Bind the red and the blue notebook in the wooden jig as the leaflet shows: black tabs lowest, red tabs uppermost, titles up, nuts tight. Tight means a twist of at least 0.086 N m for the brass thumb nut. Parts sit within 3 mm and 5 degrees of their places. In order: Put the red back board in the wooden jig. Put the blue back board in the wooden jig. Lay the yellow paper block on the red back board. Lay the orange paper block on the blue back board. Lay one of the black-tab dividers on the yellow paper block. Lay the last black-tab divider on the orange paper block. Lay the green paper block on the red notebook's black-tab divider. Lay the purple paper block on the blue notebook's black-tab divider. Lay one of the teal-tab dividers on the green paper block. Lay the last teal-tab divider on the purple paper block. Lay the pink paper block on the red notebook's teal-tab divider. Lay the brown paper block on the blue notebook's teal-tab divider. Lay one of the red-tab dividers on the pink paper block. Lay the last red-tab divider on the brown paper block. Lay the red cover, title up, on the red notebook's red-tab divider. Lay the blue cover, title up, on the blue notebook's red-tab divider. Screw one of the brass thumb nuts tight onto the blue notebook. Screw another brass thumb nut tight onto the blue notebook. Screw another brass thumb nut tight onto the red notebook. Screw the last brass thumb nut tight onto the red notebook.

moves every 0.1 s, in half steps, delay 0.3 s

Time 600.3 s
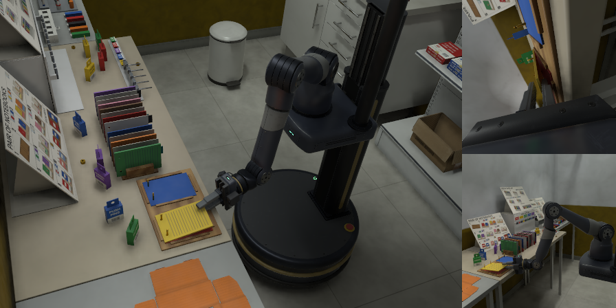C543 R498787496421514440514599505014e556697551

R537498515
R526498511
R512498507
R501500503
R492498498
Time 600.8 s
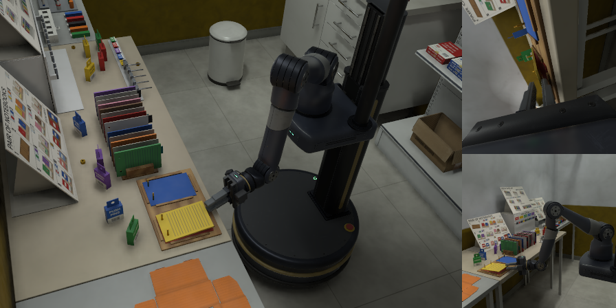C543 R505787499421514440514599505014e559696550

R488498497
R488498497
R492498498
R497498501
R506496506502500501500
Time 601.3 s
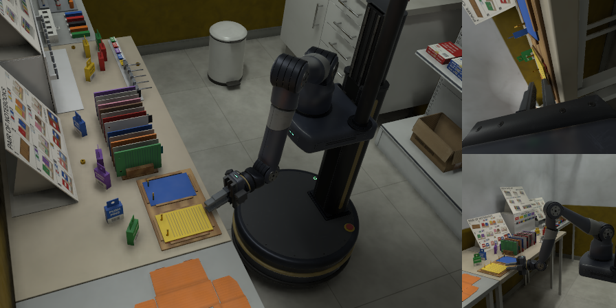C543 R504787498421514440514599505014e558696550

R522490510503500502500
R529478515510498506500
R520466517522498510500
R502462524527498514500
R486470536530498516500
